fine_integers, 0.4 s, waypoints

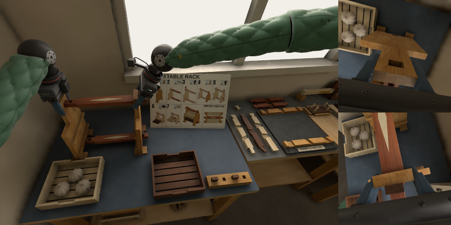R 823 311 281, 4 55 -84, 100 -8 0, 60. L 846 585 275, 1 7 -100, 100 -8 0, 60. Camera 327 294 711, 67 -17 -72, -22 -98 2
82347,31066,28094,-19736,-18201,-5905,5993,84555,58452,27481,-22725,-21004,-839,5994

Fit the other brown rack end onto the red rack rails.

82341,31029,28185,-19694,-18168,-5957,4988,84522,57773,27838,-22718,-20995,-874,4978
